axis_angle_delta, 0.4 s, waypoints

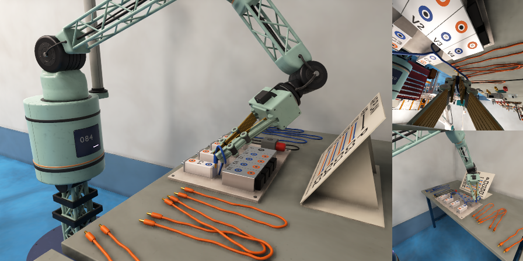R 775 -58 924, -51 -63 -58, 78 -62 0, 11. Base. Camera 1077 -735 1208, -48 83 -29, 87 50 0

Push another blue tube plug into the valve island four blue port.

position: -4.6 -7.3 1.2; rotation: 0.37 0.40 -0.84 3.9; gripper: 0.0
base: 0.0 0.0 0.0
